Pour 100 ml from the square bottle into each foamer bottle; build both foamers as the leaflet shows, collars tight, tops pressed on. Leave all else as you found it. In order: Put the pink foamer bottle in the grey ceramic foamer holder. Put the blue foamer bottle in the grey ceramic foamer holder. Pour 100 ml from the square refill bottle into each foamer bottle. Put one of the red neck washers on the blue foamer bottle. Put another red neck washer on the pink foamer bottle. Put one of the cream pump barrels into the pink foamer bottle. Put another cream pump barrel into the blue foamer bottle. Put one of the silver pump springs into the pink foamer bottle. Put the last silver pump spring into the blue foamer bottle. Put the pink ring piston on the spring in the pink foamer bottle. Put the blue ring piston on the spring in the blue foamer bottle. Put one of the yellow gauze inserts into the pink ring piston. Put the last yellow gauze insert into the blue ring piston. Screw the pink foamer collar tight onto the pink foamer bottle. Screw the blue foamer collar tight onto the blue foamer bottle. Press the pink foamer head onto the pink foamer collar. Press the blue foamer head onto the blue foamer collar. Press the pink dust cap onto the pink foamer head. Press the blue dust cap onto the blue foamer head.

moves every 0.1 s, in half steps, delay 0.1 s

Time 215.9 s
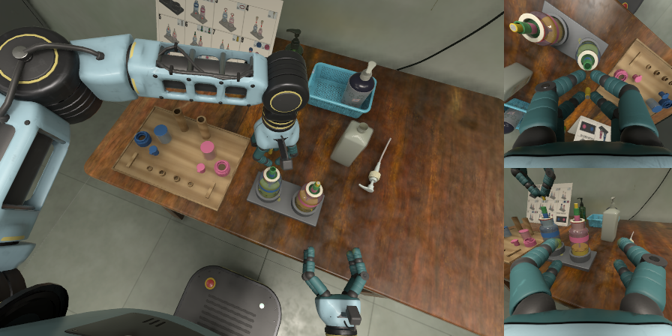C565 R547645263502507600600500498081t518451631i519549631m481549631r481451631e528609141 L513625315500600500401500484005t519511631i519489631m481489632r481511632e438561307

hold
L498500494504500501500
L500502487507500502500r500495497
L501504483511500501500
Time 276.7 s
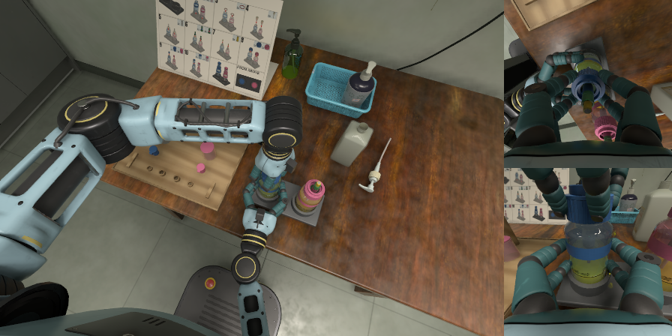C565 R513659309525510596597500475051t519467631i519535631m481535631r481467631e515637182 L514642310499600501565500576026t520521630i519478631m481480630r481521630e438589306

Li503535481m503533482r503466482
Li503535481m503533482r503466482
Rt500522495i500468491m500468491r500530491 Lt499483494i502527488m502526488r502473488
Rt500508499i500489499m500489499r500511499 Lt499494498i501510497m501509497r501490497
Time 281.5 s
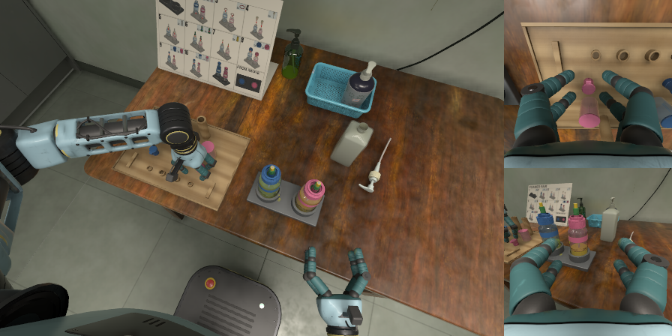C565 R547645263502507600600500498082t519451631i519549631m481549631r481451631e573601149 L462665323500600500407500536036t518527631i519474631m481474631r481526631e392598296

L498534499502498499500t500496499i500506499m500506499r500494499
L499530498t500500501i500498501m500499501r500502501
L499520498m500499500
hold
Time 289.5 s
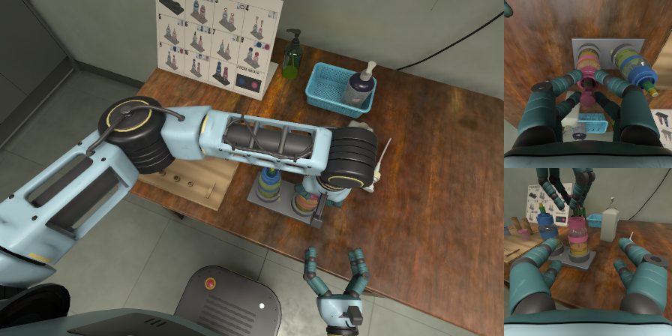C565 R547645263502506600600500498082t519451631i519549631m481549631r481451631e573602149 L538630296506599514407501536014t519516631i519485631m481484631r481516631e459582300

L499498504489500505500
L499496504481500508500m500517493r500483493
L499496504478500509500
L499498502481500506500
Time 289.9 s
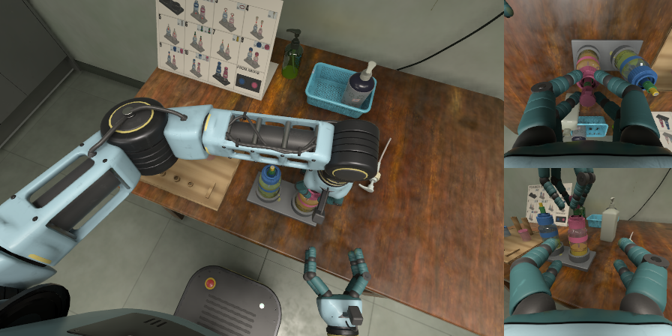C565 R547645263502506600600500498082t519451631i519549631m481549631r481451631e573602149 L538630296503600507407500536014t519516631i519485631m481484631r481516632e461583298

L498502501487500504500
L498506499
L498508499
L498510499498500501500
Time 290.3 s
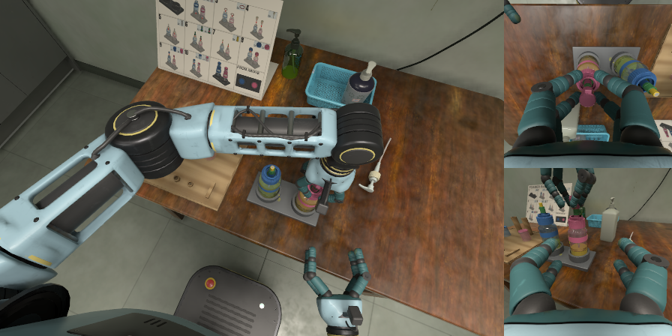C565 R547645263502506600600500498082t519451631i519549631m481549631r481451631e573602149 L538630297500600500407501536014t519516631i519485631m481484631r481515631e462583298

L498498501500500500500r500483493
Lm500518493
hold
hold
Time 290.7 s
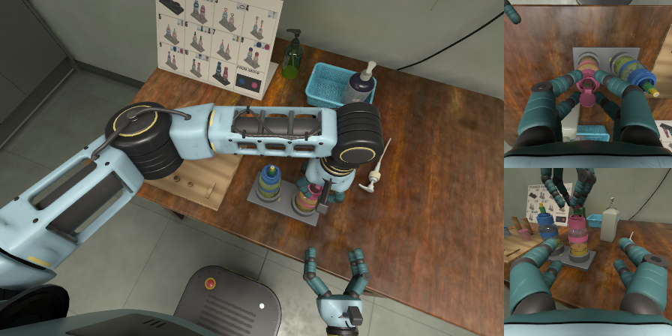C565 R547645263502506600600500498082t519451631i519549631m481549631r481451631e573602149 L538630297500600499407501536014t519516631i519485631m481484631r481515631e462583298

hold
hold
L497500497504500499500
L496498493513500494500
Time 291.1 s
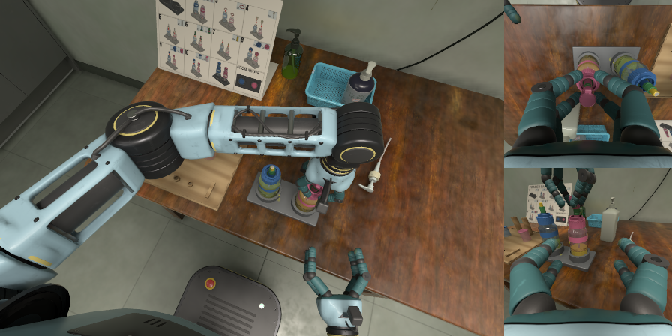C565 R547645263502506600600500498082t519451631i519549631m481549631r481451631e573602149 L538630297500600500407501536014t519516631i519485631m481484631r481515631e462583298

L495498491522500491500
L493498492524500491500r500483492
L493500492519500492500m500519492
L496502495511500495500
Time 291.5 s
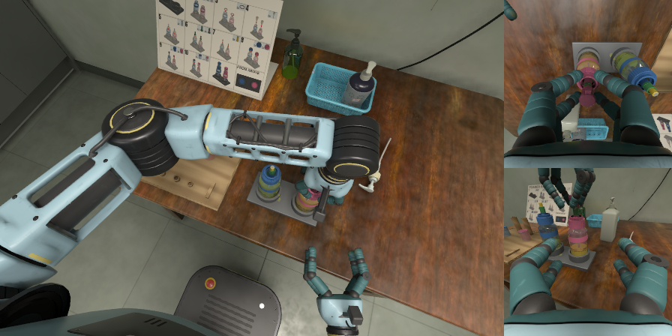C565 R547645263502506600600500498082t519451631i519549631m481549631r481451631e573602149 L538630296505599511407500536014t519516631i519485631m481484631r481515631e460583299

L498504499
hold
L499500502499500502500
L499498502491500505500r500483493
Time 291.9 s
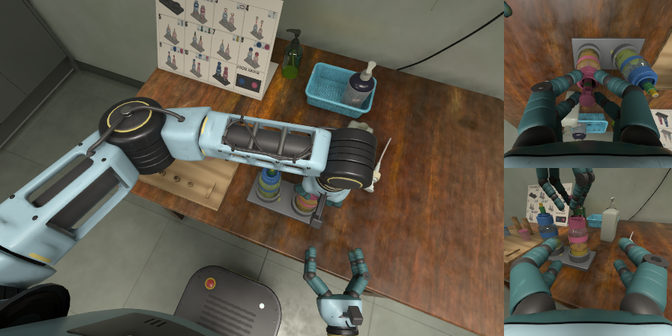C565 R547645263502506600600500498082t519451631i519549631m481549631r481451631e573602149 L538630296506599514407501536014t519516631i519485631m481484631r481515631e459583300

L499496504483500507500
L499496504477500507500m500520492
L499496504477500507500
L499500502485500505500
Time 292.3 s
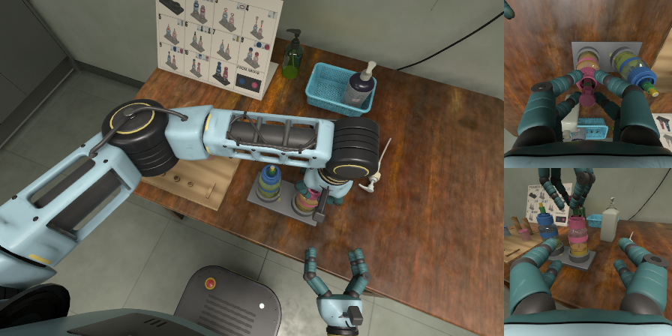C565 R547645263502506600600500498082t519451631i519549631m481549631r481451631e573602149 L538630296502600505407501536014t519516631i519485631m481484631r481515631e461583298

L498504501493500504500
L498508499496500501500
L498510499
L498498501500500500500
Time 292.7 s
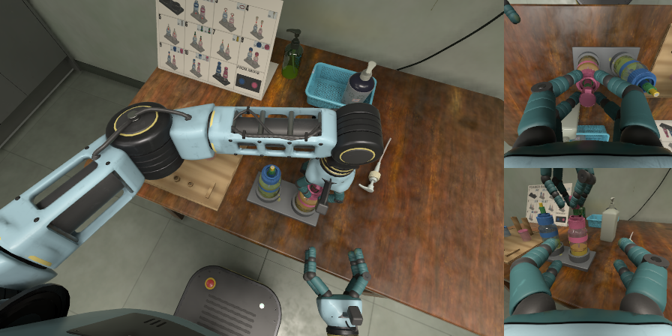C565 R547645263502506600600500498082t519451631i519549631m481549631r481451631e573602149 L538630296500600499407501536014t519516631i519485631m481485631r481515631e462583298

L498498501m500520491
hold
hold
Lr500482493
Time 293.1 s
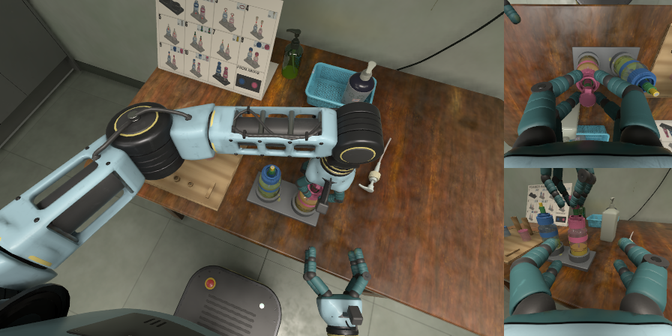C565 R547645263502507600600500498082t519451631i519549631m481549631r481451631e573602149 L538630297500600500407500536014t519516631i519485631m481485631r481515631e462583298

hold
hold
L498496499498500501500
L498490499
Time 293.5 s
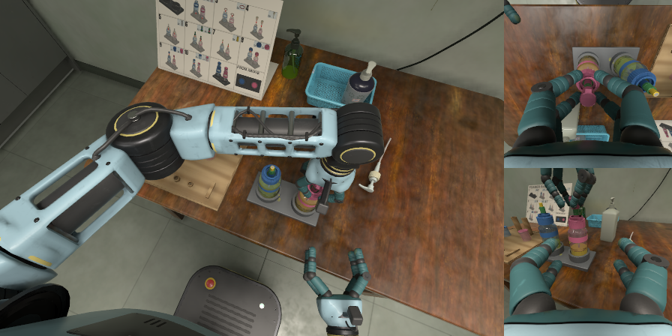C565 R547645263502506600600500498082t519451631i519549631m481549631r481451631e573602149 L538630297500600500407500536014t519516631i519485631m481485631r481516631e462583298

L498478499
L498470501
L502470514
L509476531
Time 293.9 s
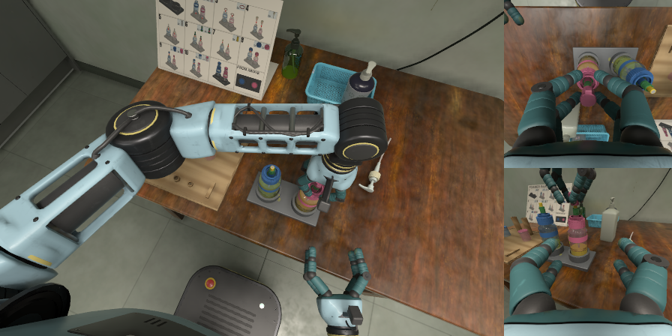C565 R547645263502506600600500498082t519451631i519549631m481549631r481451631e573602149 L538627297500600499407500536014t519516631i519485631m481485631r481516631e463581298

L515486543r500481492
L516494545
L512498532502500499500m500520492
L505498517
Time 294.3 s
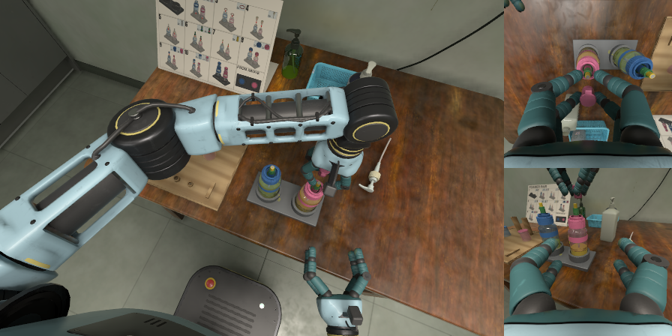C565 R547645263502506600600500498082t519451631i519549631m481549631r481451631e573602149 L541624304499600498407500536014t519516631i519485631m481485631r481516631e466579295

Lr500480492
hold
hold
hold
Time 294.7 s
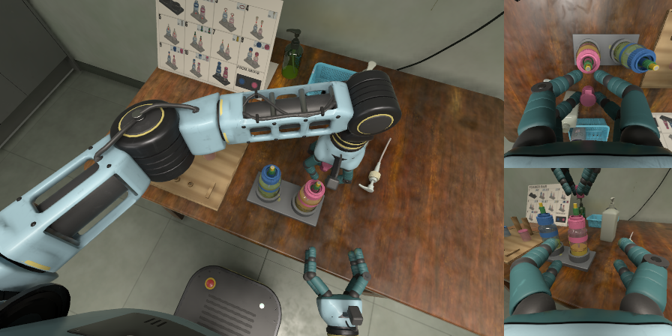C565 R547645263502506600600500498082t519451631i519549631m481549631r481451631e573602149 L542624305500600499407500536014t519516631i519485631m481485631r481516631e466579295

hold
L497500497m500519491
L496500493502500499500r500480491
L492502488
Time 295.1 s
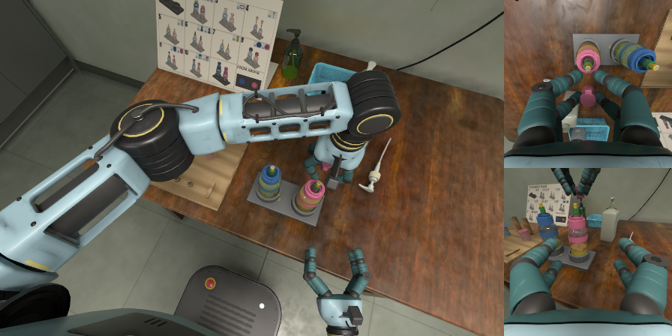C565 R547645263502506600600500498082t519451631i519549631m481549631r481451631e573602149 L542624305500600499407500536014t519516631i519485631m481485631r481516631e466579295

L492502486503500497500
L492502486
L492502486r500479491
L492502486502500499500
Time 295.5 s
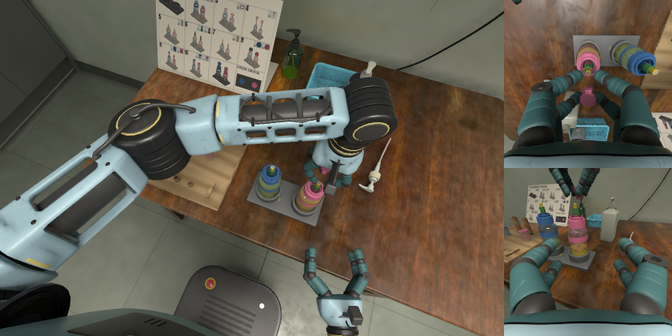C565 R547645263502506600600500498082t519451631i519549631m481549631r481451631e573601149 L541625303501600501407501536014t519516631i519485631m481485631r481516631e464580297

L491502484
L493502483502500499500
L493502483501500498500
L492502486
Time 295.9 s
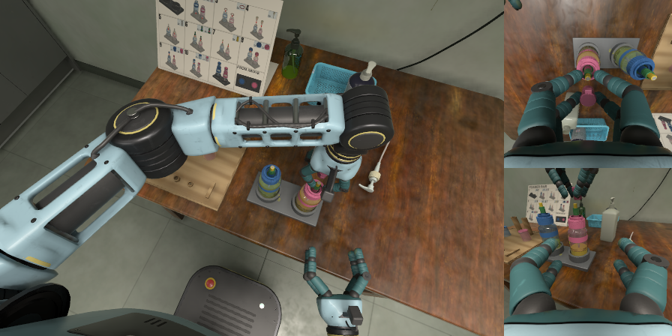C565 R547645263502506600600500498082t519451631i519549631m481549631r481451631e573601149 L540625300501600502407500536014t519516631i519485631m481485631r481516631e463581297

L492502486502500499500
L492502486502500499500r500479490
L493504485
L493504485503500497500
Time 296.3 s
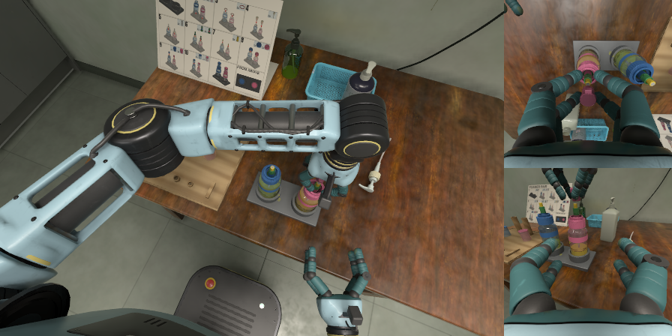C565 R547645263502506600600500498082t519451631i519549631m481549631r481451631e573602149 L539626298502600503407501536014t519516631i519485631m481485631r481516631e462582298

L492504488m500518491
L493506490505500496500
L494508494506500498500
L496510495508500498500r500479491
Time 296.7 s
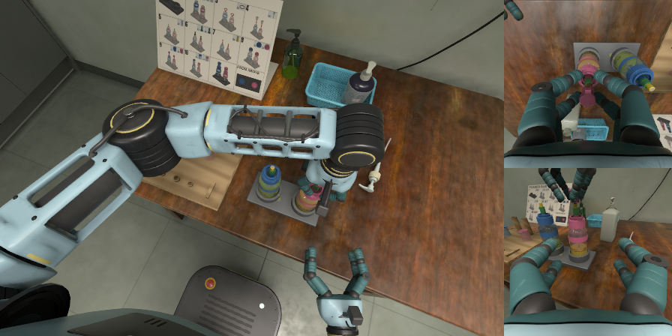C565 R547645263502506600600500498082t519451631i519549631m481549631r481451631e573602149 L538627296504600506407501536014t519516631i519485631m481485631r481515631e460583299

L496510495508500498500m500519492
L496510495507500496500
L497510497507500496500
L498508499508500498500
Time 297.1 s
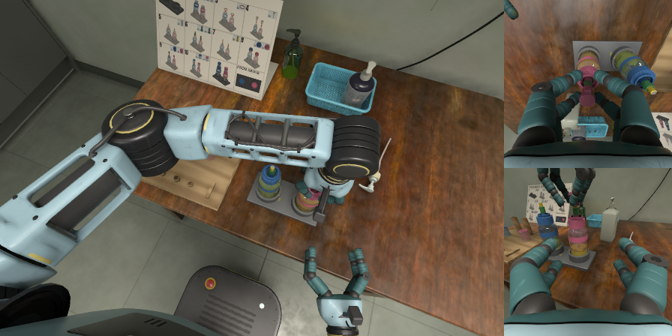C565 R547645263502506600600500498082t519451631i519549631m481549631r481451631e573602149 L538629296505599510407501536014t519516631i519485631m481484631r481515631e460584299

L498506501r500480491
L498502501502500499500m500520492
L499500502494500502500
L499498502489500503500
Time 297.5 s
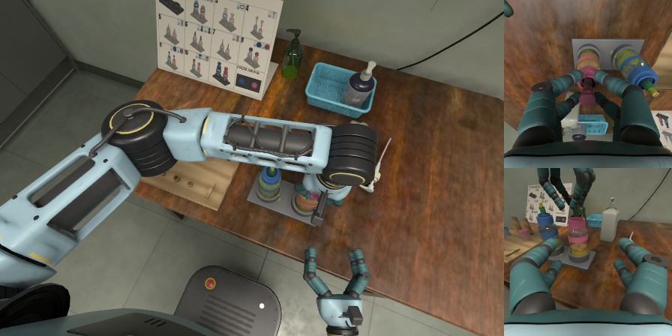C565 R547645263502506600600500498082t519451631i519549631m481549631r481451631e573602149 L538630296506599513407501536014t519516631i519485631m481484631r481515631e460584299

L499496504481500508500
L501496504478500509500
L501498504480500508500
L499502502487500504500
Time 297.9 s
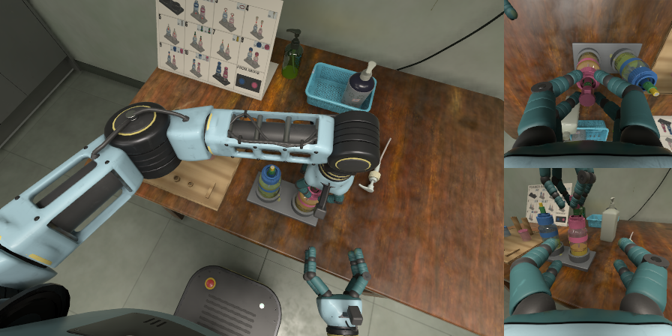C565 R547645263502506600600500498082t519451631i519549631m481549631r481451631e573602149 L539630297501600502407501536014t519516631i519485631m481484631r481515631e462584298

L498504501
L496506499498500501500r500481492
L498508499498500501500m500521491
L498510499
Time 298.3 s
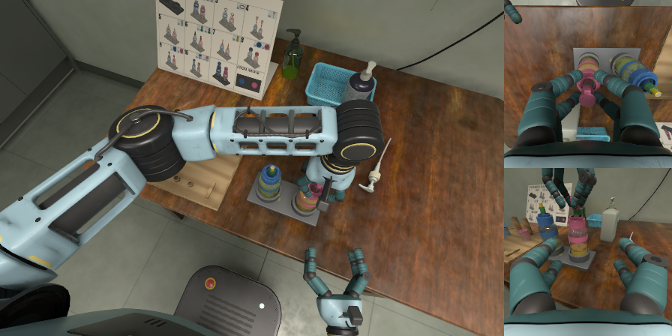C565 R547645263502506600600500498082t519451631i519549631m481549631r481451631e573602149 L539630297500600497407501536014t519516631i519485631m481484631r481515631e463584297

hold
hold
L498498499
hold
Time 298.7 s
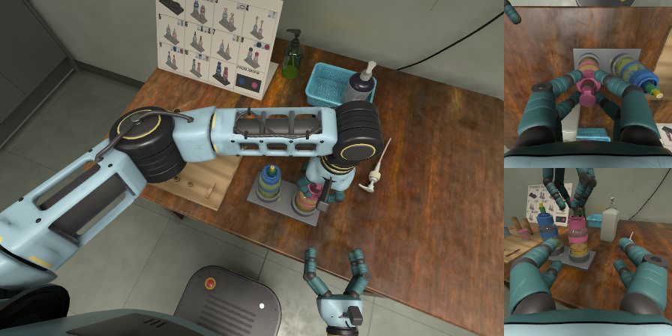C565 R547645263502506600600500498082t519451631i519549631m481549631r481451631e573602149 L539631297500600497407501536014t519516631i519485631m481485631r481515631e463585297

hold
Lm500521491
hold
hold
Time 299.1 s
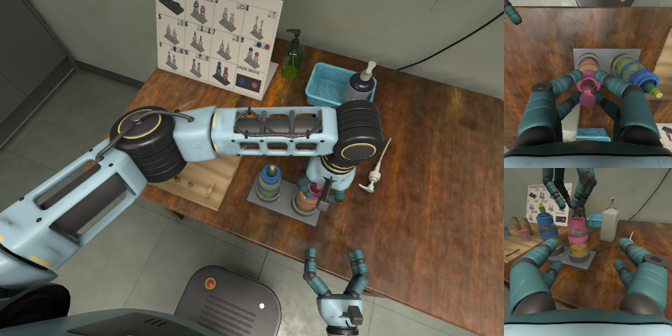C565 R547645263502506600600500498082t519451631i519549631m481549631r481451631e573602149 L539631297500600497407501536014t519516631i519485631m481485631r481515631e463585297

Lt500507500i500492500m500513493r500489494
Lm500511493r500491494
Lt500506500m500510494r500492495
Lm500508495r500493495
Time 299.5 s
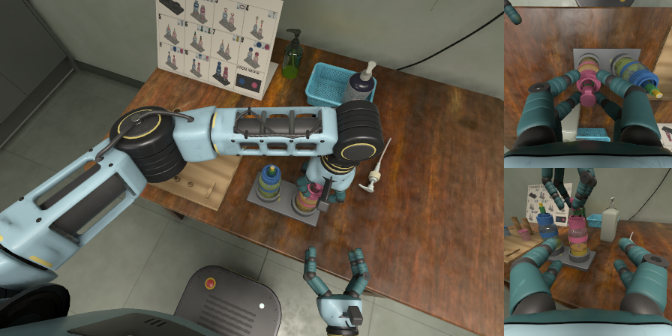C565 R547645263502506600600500498082t519451631i519549631m481549631r481451631e573602149 L539631297500600497407501536026t519521631i519479631m481485630r481516630e463585297

Lm500506497r500494497
Lm500505497r500494497
L498494499502500499500m500504498r500495498
L495480497504500499500m500502499r500497499
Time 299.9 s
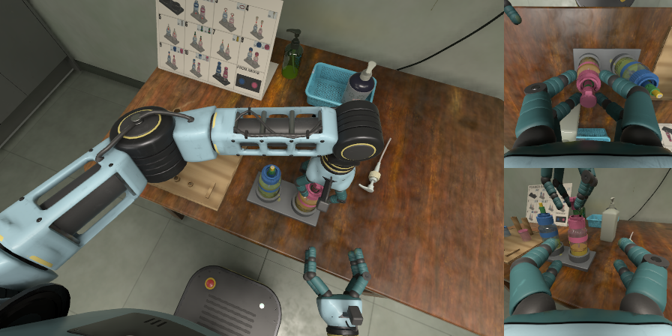C565 R547645263502506600600500498082t519451631i519549631m481549631r481451631e573602149 L539631297500600497407501536029t519523631i519477631m481484629r481517629e463585297

L494468495m500501500r500498500
L494460495506500498500m500500501r500499500
L494462495m500499501r500501500
L497474497m500498501r500501501
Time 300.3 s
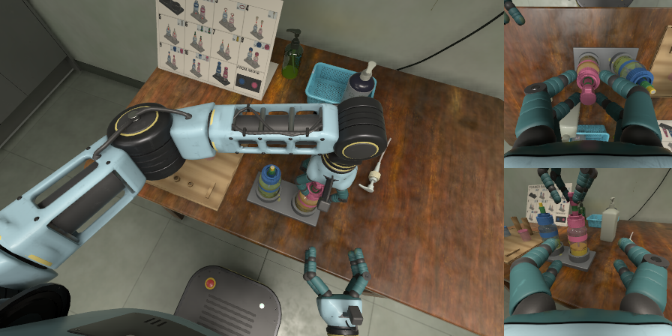C565 R547645263502506600600500498082t519451631i519549631m481549631r481451631e573602149 L538626297500600499407501536029t519523631i519477631m481483629r481517629e462582298

Lm500498501r500502501
Lm500497501r500503501
Lt500494500i500505500m500499501r500502501
Lm500499501r500502501
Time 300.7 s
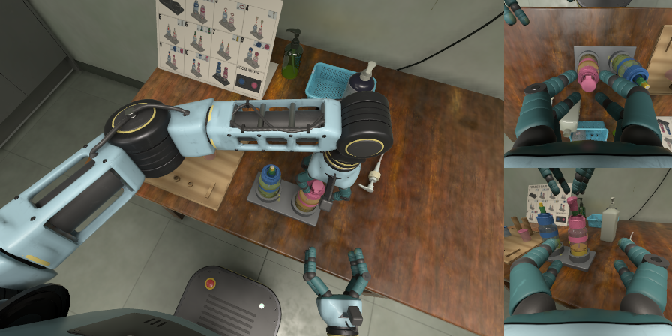C565 R547645263502506600600500498082t519451631i519549631m481549631r481451631e573602149 L538624296500600500407500536029t519523631i519477631m481480631r481520630e462581298

Lt500494500i500505500m500499500
Lt500494500i500505500
Li500505500
Lt500499500i500502500m500502500r500498500
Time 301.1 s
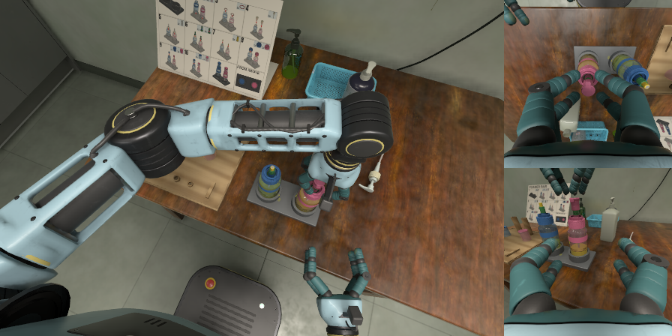C565 R547645263502506600600500498082t519451631i519549631m481549631r481451631e573602149 L538624296500600500407500536015t519515631i519483631m481479631r481521631e462582298

Lt500495498i500509497m500511498r500490498
Lt500499500i500502500m500505500r500495500
Lm500504500r500496500
Lt500501500i500499500m500499500r500500501
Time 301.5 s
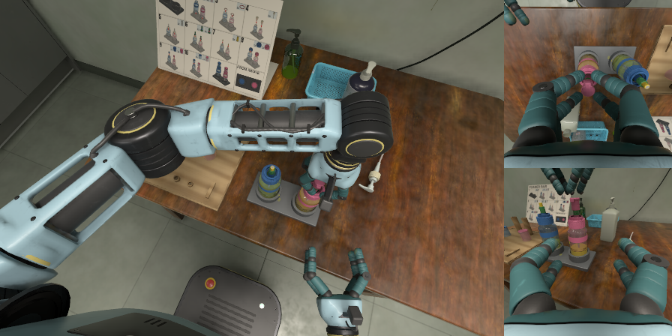C565 R547645263502506600600500498082t519451631i519549631m481549631r481451631e573602149 L538624296500600500407500536006t519512631i519489630m481486630r481515630e462582298

Lt500494498i500509497m500509497r500491497
Lt500501500i500500501m500502500r500497500
Lt500502501i500498501m500501501
hold
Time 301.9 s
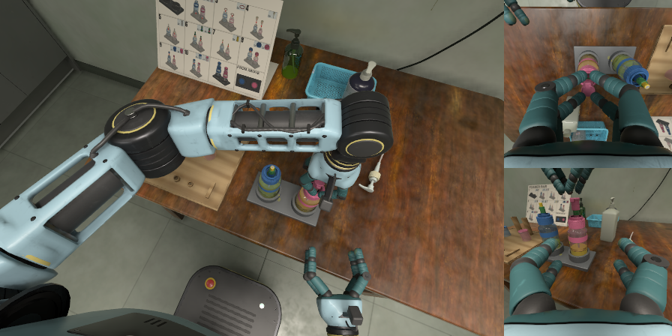C565 R547645263502506600600500498082t519451631i519549631m481549631r481451631e573602149 L538624296500600500407500536003t519510630i519491630m481489630r481511630e462582298

Lr500501501
hold
L498500499
L498504499
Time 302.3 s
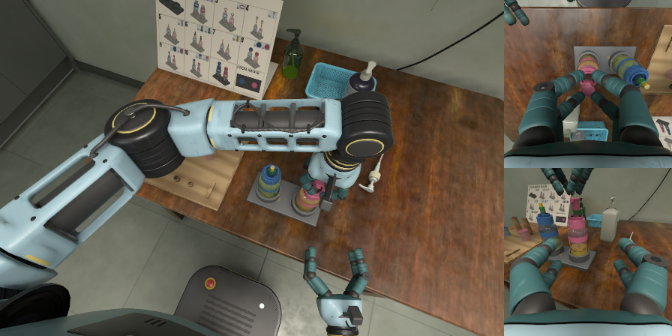C565 R547645263502506600600500498082t519451631i519549631m481549631r481451631e573602149 L538624296500600500407500536009t519513631i519488631m481488631r481512631e462582298

L498508499
L498510499
L496510499
L496510499
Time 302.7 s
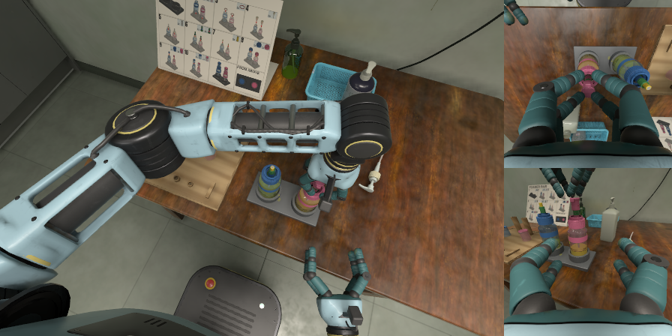C565 R547645263502506600600500498082t519451631i519549631m481549631r481451631e573602149 L538625296501600500407501536009t519513631i519487631m481488631r481512631e462582298

L498512499
L498514499
L498516501
L498518501
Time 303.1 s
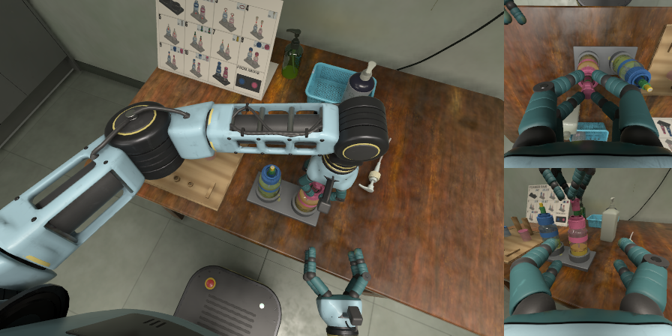C565 R547645263502506600600500498082t519451631i519549631m481549631r481451631e573602149 L538626296501600500407501536009t519513631i519487631m481488631r481512631e462583298

L498520501
L498520501
L498500501r500501501
L498498501m500500501
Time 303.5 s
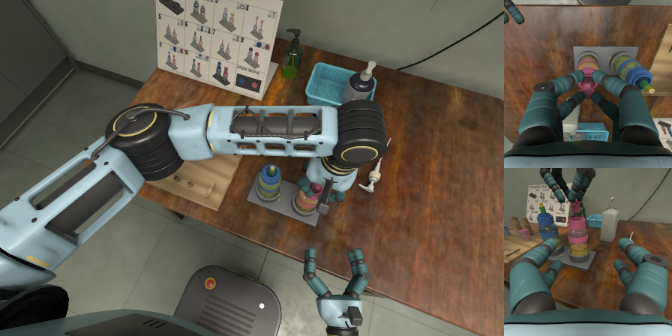C565 R547645263502506600600500498082t519451631i519549631m481549631r481451631e573602149 L538627296501600501407501536009t519513631i519487631m481487630r481512630e462583298

hold
hold
L496500499500500500500m500499501
hold
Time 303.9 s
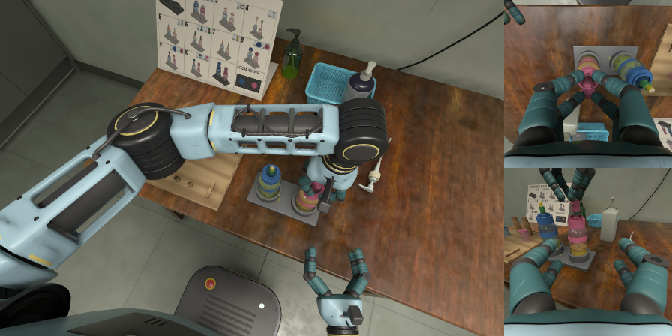C565 R547645263502506600600500498082t519451631i519549631m481549631r481451631e573602149 L538627296501600500407500536009t519513631i519487631m481488631r481512631e462583298

L498502499
L498494499
L498472499
L492448500i500499500m500498500r500502500
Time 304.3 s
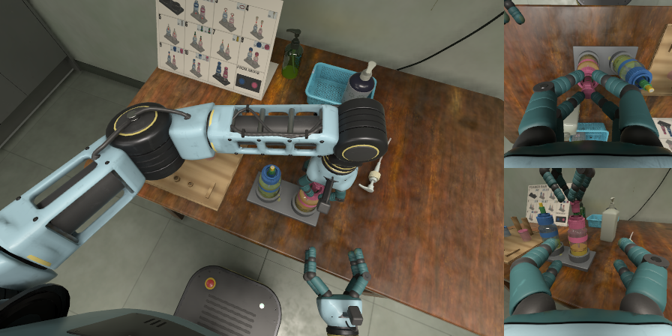C565 R547645263502506600600500498082t519451631i519549631m481549631r481451631e573602149 L538627296501600500407500536009t519513631i519487631m481487632r481513631e462583298

L473426508m500499500r500501500e484454515
L446430516t500502500i500498500m500498499r500502500e455454530
L415464530r500501500e425468544
L390504538t500503500i500498500m500498500r500502500e396490548
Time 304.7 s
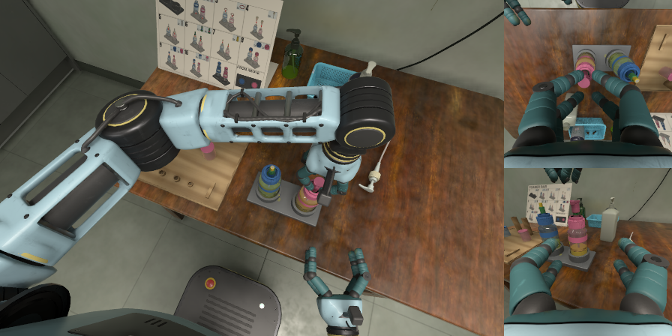C565 R547645263502506600600500498082t519451631i519549631m481549631r481451631e573601149 L533616298501600501407501536011t519514631i519486631m481486631r481514631e456576302

L379532543499500502500e382508544
L375542542t500502500i500497500m500498500r500503500e377514535
L377546542i500498500
L377544542t500502500i500497500m500497500r500503500
